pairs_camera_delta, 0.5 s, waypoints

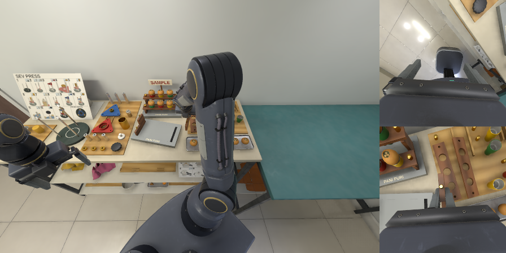R -9 -72 789, 8 21 97, 99 12 -11, 11. L -406 155 440, 0 64 77, 75 -50 42, 110. Base. Head -41 50. Camera 687, 0 -64 -77

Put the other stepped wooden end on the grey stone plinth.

R: position x=-83 y=+50 z=-15 rotation rx=+0.1 ry=+1.4 rz=+1.9 grip=-11 | L: position x=+0 y=+0 z=+0 rotation rx=+0.1 ry=+0.0 rz=+0.0
